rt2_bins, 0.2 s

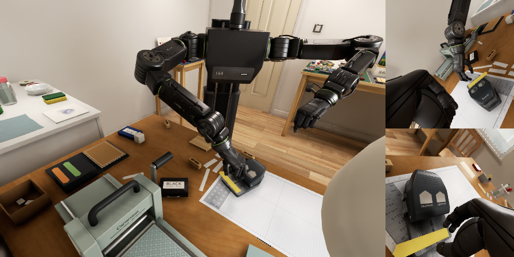R 546 -44 57, 5 -4 -100, 40 91 -1, 24, tips 12 21 105, 20 57 106, 5 58 105, -8 34 55, -18 32 50. L 476 167 203, 10 -16 -98, -51 84 -19, 0, tips 18 -37 67, 15 -40 104, 5 -37 63, -9 -34 55, -19 -32 50. Base. Camera 998 -198 520, -85 2 -53, 0 100 4

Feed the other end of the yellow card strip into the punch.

0 120 124 128 129 132 60 178 128 128 128 128 128 128 128 128 128 128 128 128 128 128 128 128 128 128 128 128 128 255 128 128 128 128 128 128 128 128 128 128 128 128 128 128 128 128 128 128
